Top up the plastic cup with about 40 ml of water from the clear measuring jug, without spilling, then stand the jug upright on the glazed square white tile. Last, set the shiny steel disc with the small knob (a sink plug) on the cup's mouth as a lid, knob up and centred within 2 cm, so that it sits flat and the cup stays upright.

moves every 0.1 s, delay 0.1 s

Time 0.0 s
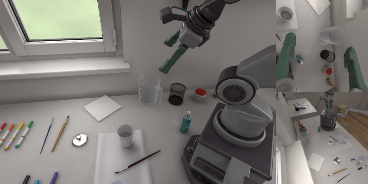C537 R521548359459581542523464591100

hold
R499501501501498499500
R499502503502495496494
R498503507503491492500
R496505510505486488495
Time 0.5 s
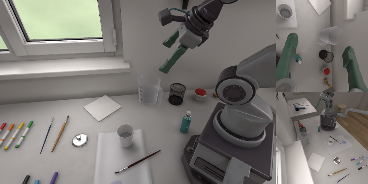C537 R521549360460582542516462591094

R495509514506480485500
R495511517507476483494
R495513519507474482500
R496515520506473482495
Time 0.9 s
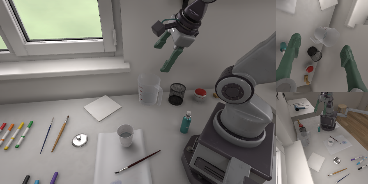C537 R518553366468587538478454586083

R497516520505473483500
R499517521504472484494
R500518521503472484500
R501519521503472485495
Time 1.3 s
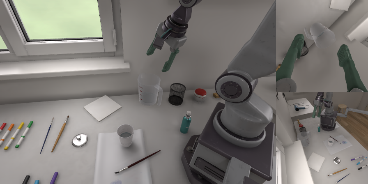C537 R517560375476592532435460565072

R503521521503471486500
R504523521502471487495
R505524521501472488500
R507525520500471488494
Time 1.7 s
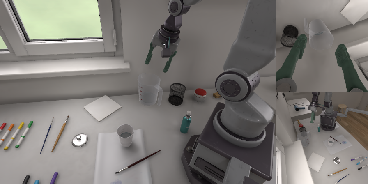C537 R518570384483595525408476530062

R509526519499471489500
R510527518499471490495
R511529518499471491500
R513530517498470492495
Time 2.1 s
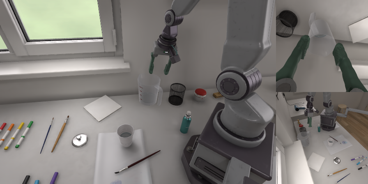C537 R522581393489598517401491488051

R514528514498472493500
R514526511498476494500
R510520509498482496500
R507513505499487498500
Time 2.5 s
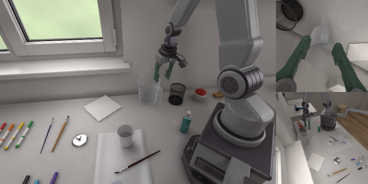C537 R528593399493599510412499452046

R504507502500493499500
hold
hold
R500500500
R499502499500499499500
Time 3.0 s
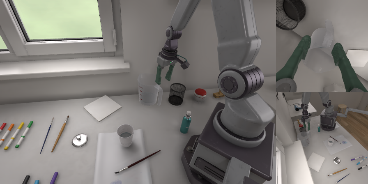C537 R529596400494599509417500444046

R497506498
R495511497
R494516496500499500500
R494520496
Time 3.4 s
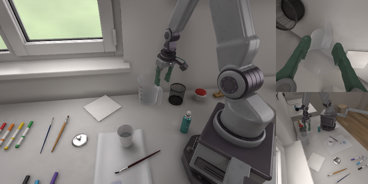C537 R528599399494599509418500443046

R495521496
R497518497
R499515499
R500510500
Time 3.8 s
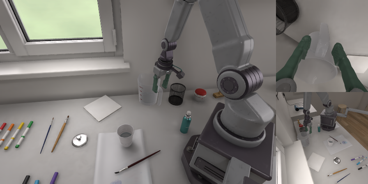C537 R526607397494599509418500443046

R500506500
R500503500
hold
hold
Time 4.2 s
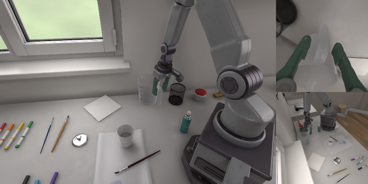C537 R526610397494599509418500443046

R500500500500500500460
R500500500500500500460
R500500500500500500460
R500500500500500500475
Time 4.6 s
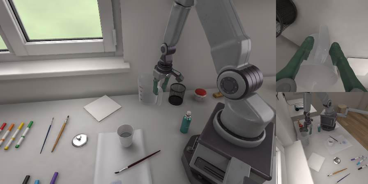C537 R526610397494599509418500443025

hold
hold
R500499500
R500497500
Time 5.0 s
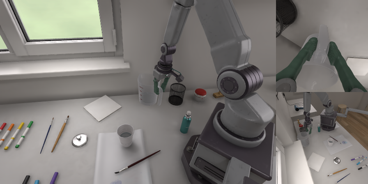C537 R526610397494599509418500442020

R500494500
R499489497
R498485493
R496484490
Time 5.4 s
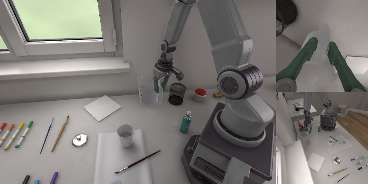C537 R525607396494599509418500443020

R495486489
R496489491
R498493493
R499497496
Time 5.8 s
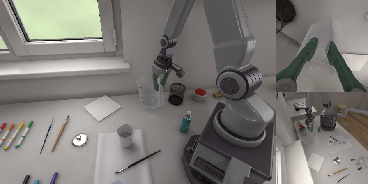C537 R524602392495599509418501442016

hold
hold
hold
hold
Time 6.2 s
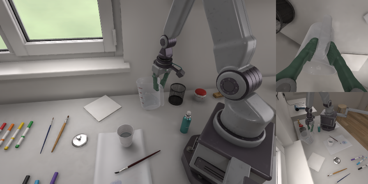C537 R524601392495600508418500443016

hold
hold
hold
hold
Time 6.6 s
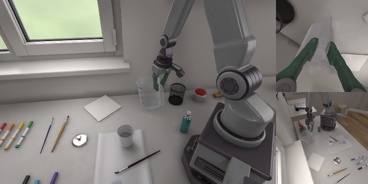C537 R524601392495600508418500443016

hold
hold
hold
hold
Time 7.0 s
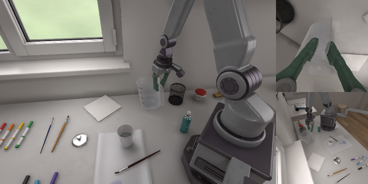C537 R524601392495600508418500443016

hold
hold
hold
hold
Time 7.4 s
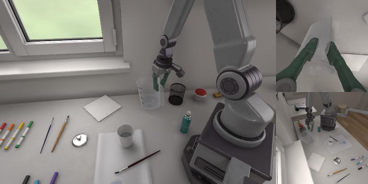C537 R524601392495600508418500443016

hold
hold
hold
hold
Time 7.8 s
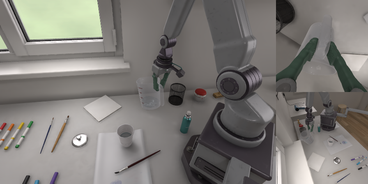C537 R524601392495600508418500443016

hold
hold
hold
hold
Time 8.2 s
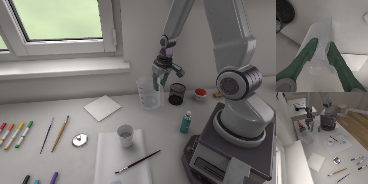C537 R524601392495600508418500443016

hold
hold
hold
hold
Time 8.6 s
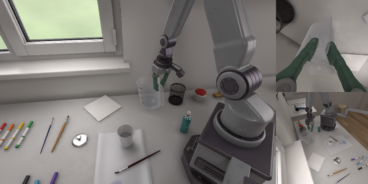C537 R524601392495600508418500443016

hold
R499497498501499499500
R499494497502498498500
R500491495501496498500
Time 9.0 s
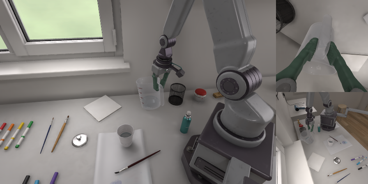C537 R523601391496600509419502442016

R501489493500494500500
R501486492500492500500
R502484491499490499500
R502484489498488498500
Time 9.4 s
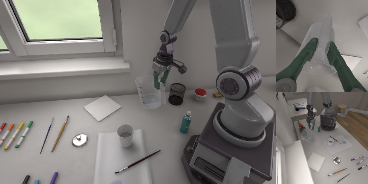C537 R524596388497600509425503434016

R502485488498486498500
R501488488498484497500
R500490489497483496500
R500491489497484495500
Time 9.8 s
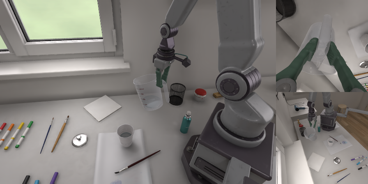C537 R525590383500600504442503419016

R500492488498484496500
R499493487498483496500
R498493487498483495500
R497494487498484495500
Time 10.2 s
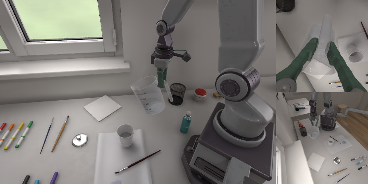C537 R525587378507600501464503407016

R497495486499484495500
R497495485499483495500
R497495485499483495500
R497497485499484495500
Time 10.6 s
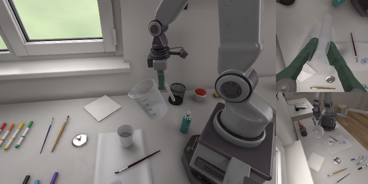C537 R524585371516599502489504401016

R497498484500484495500
R497498483500484495500
R497498482500485496500
R497499483500486496500
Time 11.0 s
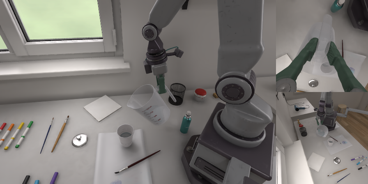C537 R522584364523597507514504401016

R497499485501487496500
R498500488501490497500
R499500490500492498500
R499499493500494498500
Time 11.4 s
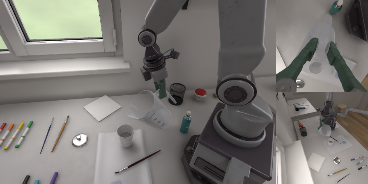C537 R521584358526596513531504405016

R499499496500497499500
hold
hold
R500499499500500500500
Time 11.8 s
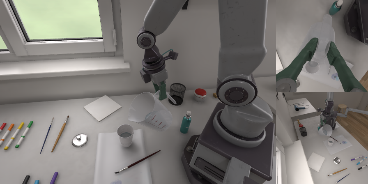C537 R521584357527595514535503407016

hold
hold
R499500500500500498500
R497500500500499496500
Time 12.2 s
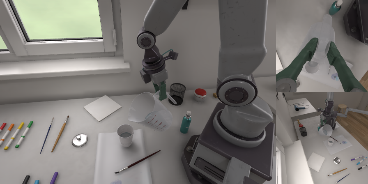C537 R521584357528595514536503407016

R495500499501499493500
R493499498503499491500
R492499498504499490500
R491499497504499489500
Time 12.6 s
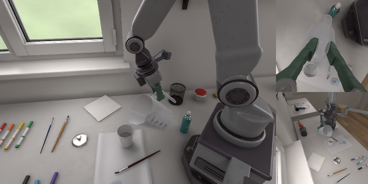C537 R519584356539591517537502407016

R490499496503500489500
R490498496503500490500
R490497496503500491500
R490497497503500491500
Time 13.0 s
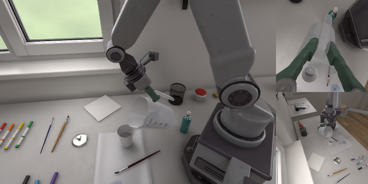C537 R514584355553582522538501407016

R491498497503500491500
R492498497503499492500
R492498497503499492500
R492498497503500493500
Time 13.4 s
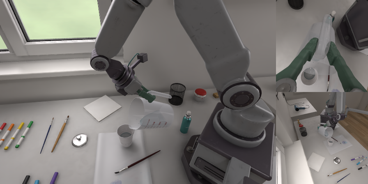C537 R510583353563573526538500408016

R492498497502500493500
R493498497502500493500
R494498498502500494500
R495499498502500495500
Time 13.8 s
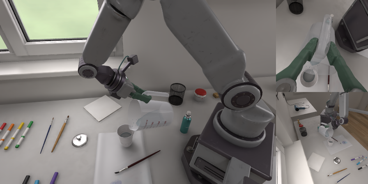C537 R507582352570565529538500407016

R496499499501500496500
R497499500501500497500
R499499500
hold
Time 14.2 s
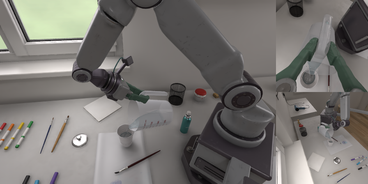C537 R506582352573561530538500407016

hold
hold
hold
hold
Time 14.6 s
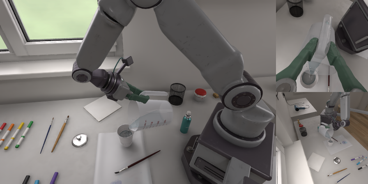C537 R506582352573561530538500407016

R501500500500500501500
R503500501499500502500
R506500502498500505500
R508501503497500507500
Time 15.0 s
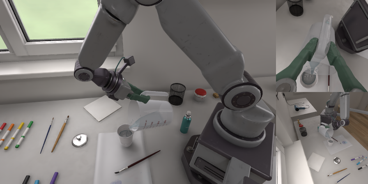C537 R507582352572564529538500408016

R510501504497500509500
R512502504497500511500
R512502504496500511500
R512501504496501511500
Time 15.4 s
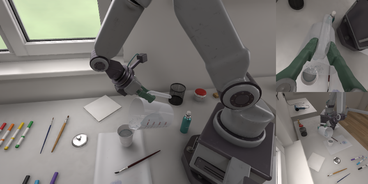C537 R511583354560576526538501408016

R511500504496501512500
R510500504496500513500
R510500504496500512500
R510500504495500512500
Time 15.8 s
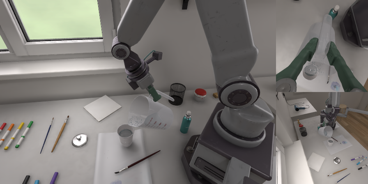C537 R516584355545587520538502407016

R509500504496500511500
R508500503497500509500
R505500502498500506500
R503500501499500504500
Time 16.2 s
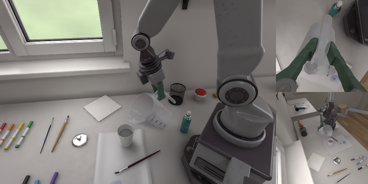C537 R520584357530594514537502407016

R502499500499500502500
hold
hold
R499500500500500501500
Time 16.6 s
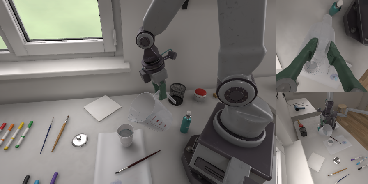C537 R521584357528595513537502407016

hold
hold
hold
hold
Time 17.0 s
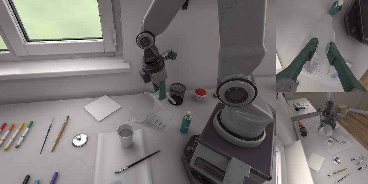C537 R521584357527595513537502407016

hold
hold
hold
hold
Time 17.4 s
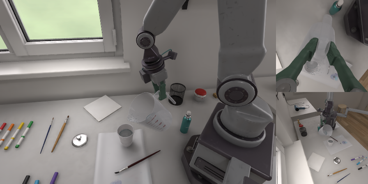C537 R521584357527595513537502407016

hold
hold
hold
hold
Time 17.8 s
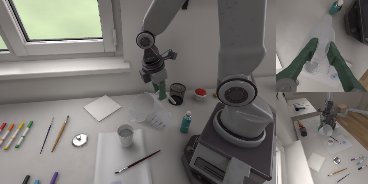C537 R521584357527595513537502407016

hold
hold
hold
hold
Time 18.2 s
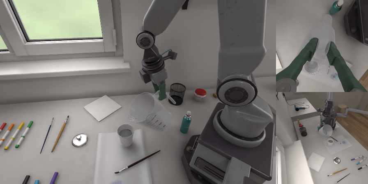C537 R521584357527595513537502407016

hold
hold
hold
hold
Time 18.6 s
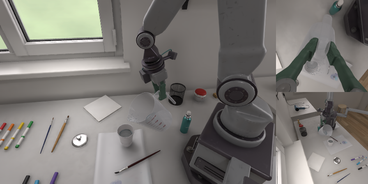C537 R521584357527595513537502407016

hold
hold
hold
hold
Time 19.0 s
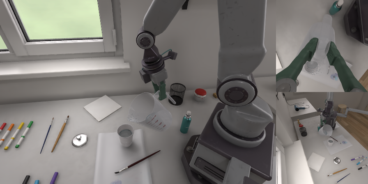C537 R521584357527595513537502407016

hold
hold
hold
hold
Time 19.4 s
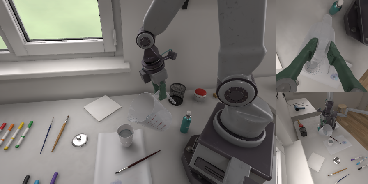C537 R521584357527595513537502407016

hold
hold
hold
hold
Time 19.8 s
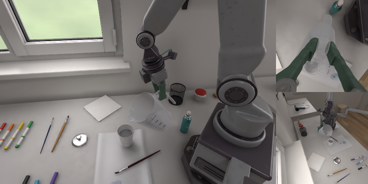C537 R521584357527595513537502407016

hold
hold
hold
hold
